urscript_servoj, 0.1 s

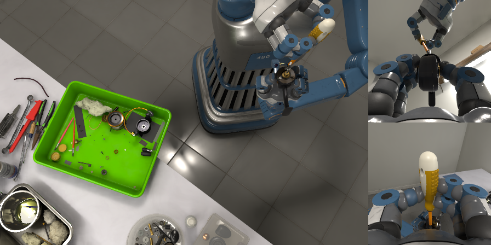R joints -46 -26 -31 129 40 7 21, 431 -145 471, 83 53 -17, 52 -85 -7, 12, tips 0 -18 107, 16 17 109, -15 16 109. L joints 17 106 65 91 72 83 -162, 430 -143 320, 7 -19 98, -18 -97 -17, 23, tips 0 23 115, 15 -22 117, -15 -23 117. Torso joints 86. Camera 687 -402 901, -31 4 -95, 14 99 0
servoj([-0.8073, -0.4522, -0.5436, 2.2444, 0.6953, 0.1297, 0.3667]) # right
rq_move(228) # right
set_thumb([0.000, -0.018, 0.107]) # right
set_index([0.016, 0.017, 0.109]) # right
set_middle([-0.015, 0.016, 0.109]) # right
servoj([0.2939, 1.8423, 1.1324, 1.5956, 1.2538, 1.4427, -2.8326]) # left
rq_move(205) # left
set_thumb([0.000, 0.023, 0.115]) # left
set_index([0.015, -0.022, 0.117]) # left
set_middle([-0.015, -0.023, 0.117]) # left
set_torso([0.086])

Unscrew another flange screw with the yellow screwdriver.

servoj([-0.8013, -0.4565, -0.5372, 2.2496, 0.6943, 0.1293, 0.3683]) # right
rq_move(255) # right
set_thumb([0.000, -0.011, 0.102]) # right
set_index([0.015, 0.010, 0.105]) # right
set_middle([-0.015, 0.011, 0.106]) # right
rq_move(239) # left
set_thumb([0.000, 0.007, 0.106]) # left
set_index([0.007, -0.009, 0.110]) # left
set_middle([-0.008, -0.009, 0.110]) # left
